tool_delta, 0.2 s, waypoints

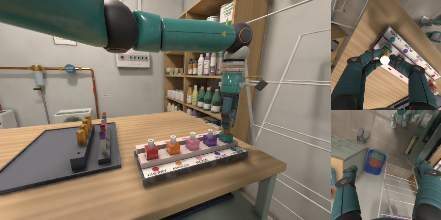R 347 -139 -130, 0 100 0, -70 0 71, 126, tips 0 -75 146, 12 74 147, -12 74 147. L 187 144 402, 1 100 1, -52 1 -85, 11, tips 0 15 145, 12 -15 146, -12 -10 145. Base. Head 45 14. Camera 238, 0 25 97, 100 0 0

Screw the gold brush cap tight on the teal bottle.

R500499500i500500500m500500500 L501500499500500501489t500483492i500517494m500509496 B500500500 E499500
